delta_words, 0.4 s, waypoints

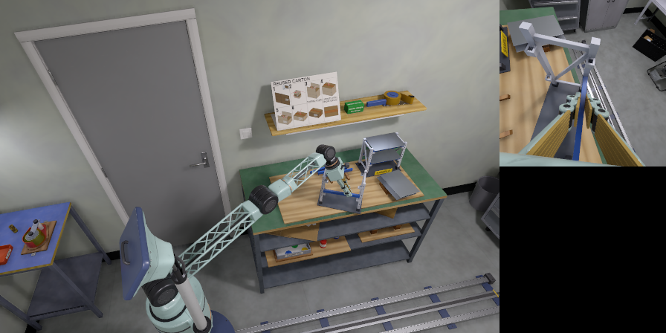R 505 1506 1329, 47 87 -17, -27 -4 -96, 11. Base. Camera 1678, -5 68 73, 100 8 0

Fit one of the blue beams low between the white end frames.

R right 2 down 2 away 3 tipaway 2 cw 3 tipright 1 close 10 B500500500
